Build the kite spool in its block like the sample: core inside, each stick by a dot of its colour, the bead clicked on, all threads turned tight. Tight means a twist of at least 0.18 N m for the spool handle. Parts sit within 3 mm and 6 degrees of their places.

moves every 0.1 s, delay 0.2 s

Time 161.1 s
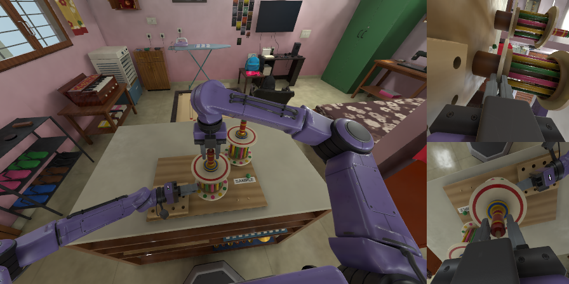C544 R501601332500600500401500486035e581564314 L486649327594513530513401504009e381606256

R500500499500478500500
hold
hold
hold
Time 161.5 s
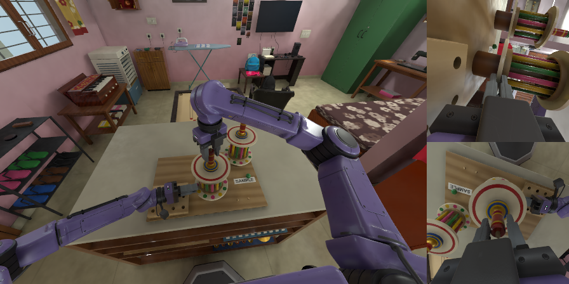C544 R501601332500600500419500441035e579571315 L486649327594513530512401504009e382605256

R501500500500523500465
R501500500500545500500e505481496
R500500500500563500500e504475495
R500500500500566500500
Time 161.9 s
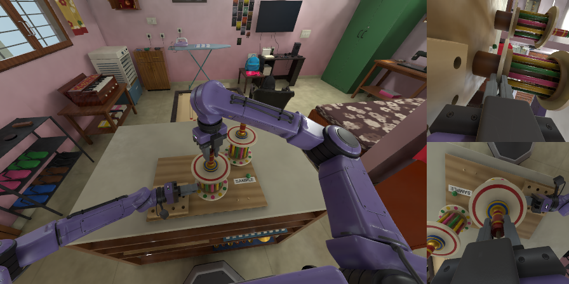C544 R501601332500600500412500452025e579570315 L486649327594513530513401504009e381605256

R500500500500567500500e503473493
R501500500500567499500
R500500500500567499500e501475492
R501500500500566499500
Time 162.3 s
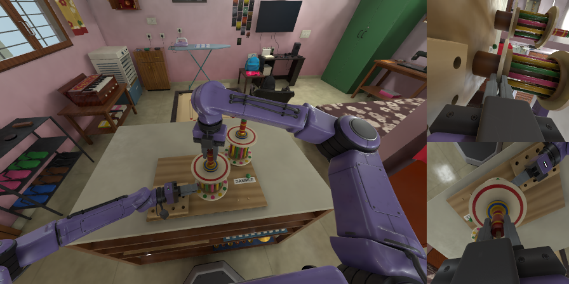C544 R501601332500600500404500529025e581561313 L486649327594513530513401504009e381605256

R501500500500566500500e499475490
R501500500500566500500
R501500500500566500500e497475489
R500500500500566499500
